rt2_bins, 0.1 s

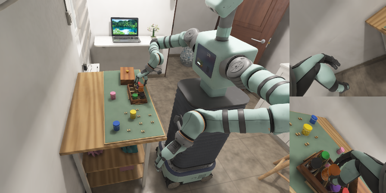R 417 -153 109, 0 0 -100, 100 4 0, 31, tips 12 17 104, 21 60 105, 5 60 106. L 442 438 146, 0 -1 -100, -90 -43 0, 50, tips 12 -8 104, 20 -70 105, 5 -70 105. Base. Camera 617 729 695, -20 -77 -60, -98 21 6

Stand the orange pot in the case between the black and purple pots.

0 128 128 125 125 126 128 205 128 128 128 128 128 128 128 128 128 128 128 128 128 128 128 94 128 128 128 128 128 128 128 128 128 128 128 128
